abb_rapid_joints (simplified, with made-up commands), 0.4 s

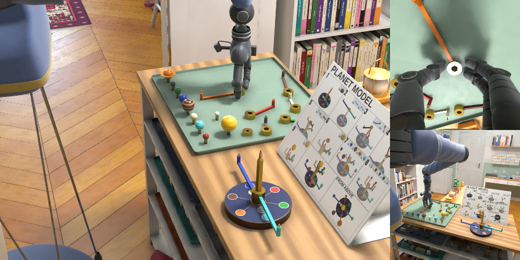R joints 90 2 -115 82 -66 2 103, 753 155 26, 1 0 -100, 39 92 0, 42, tips 0 -33 177, 15 31 178, -15 31 178. Torso joints 776. Base. Camera 273 -1669 1047, 15 83 -53, 98 -18 -1
MoveAbsJ [89.6,1.7,-114.7,81.7,-65.5,2.4,103.4], v10, fine, tool0;
g_MoveTo 41.5;
Set_thumb [0.0,-32.9,176.6];
Set_index [15.2,31.2,178.0];
Set_middle [-15.2,31.2,177.9];
Set_torso [775.9];
Set_base [0.0,0.0,0.0];

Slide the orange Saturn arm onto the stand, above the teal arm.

MoveAbsJ [89.6,1.7,-114.7,81.6,-65.5,2.4,103.4], v10, fine, tool0;
g_MoveTo 18.1;
Set_thumb [0.0,-20.3,176.5];
Set_index [15.2,19.3,177.9];
Set_middle [-15.2,18.6,177.9];
